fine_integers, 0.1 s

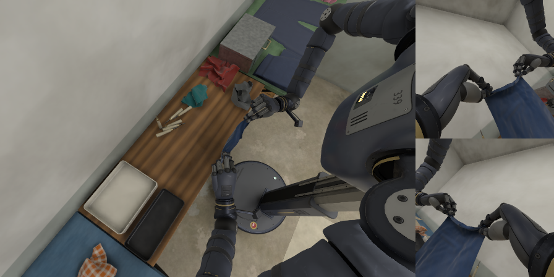R 319 -34 275, 54 77 -34, 19 28 94, 0, tips 15 42 125, 23 50 125, 8 51 126, -10 43 56, -22 41 51. L 320 139 276, 54 -77 -34, -19 28 -94, 0, tips 14 -41 125, 26 -46 124, 9 -51 127, -10 -43 56, -22 -42 51. Base. Camera 311 347 876, 14 -35 -92, -85 -52 7
31870,-3371,27534,6960,22095,15514,0,1541,4173,12516,2348,4970,12548,834,5051,12637,-982,4268,5569,-2164,4147,5100,32033,13933,27550,-6907,22170,-15539,0,1389,-4054,12507,2576,-4620,12437,860,-5054,12665,-994,-4330,5574,-2187,-4176,5084,0,0,0

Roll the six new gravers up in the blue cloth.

31865,-3370,27532,6957,22089,15515,0,1761,6621,11502,2050,3880,12118,538,3843,11981,-1002,4237,5577,-2124,4136,5138,32029,13929,27554,-6905,22171,-15537,0,1721,-6487,11516,2044,-3711,12038,466,-3795,11987,-1005,-4357,5558,-2151,-4175,5081,2,3,2
